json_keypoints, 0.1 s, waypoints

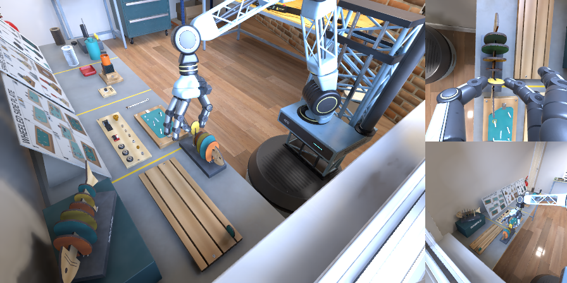R 705 -42 895, 9 32 -94, 99 10 13, 32, tips 0 -29 175, 30 94 176, 0 26 178, -30 93 176. Camera 985 522 1439, -38 -60 -71, -86 52 2
{"arm": {"points": [694.1, -80.3, 1007.9, 679.6, -44.4, 891.4, 730.6, -39.1, 898.2], "thumb": [0.0, -29.3, 175.3], "index": [30.3, 94.5, 176.1], "middle": [0.0, 25.7, 177.6], "ring": [-30.3, 93.5, 176.3]}}

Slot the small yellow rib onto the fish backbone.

{"arm": {"points": [692.2, -81.3, 999.2, 686.9, -43.4, 884.0, 723.3, -40.0, 889.3], "thumb": [0.0, -22.0, 173.3], "index": [30.3, 94.1, 176.3], "middle": [0.0, 14.8, 174.4], "ring": [-30.3, 92.9, 177.1]}}
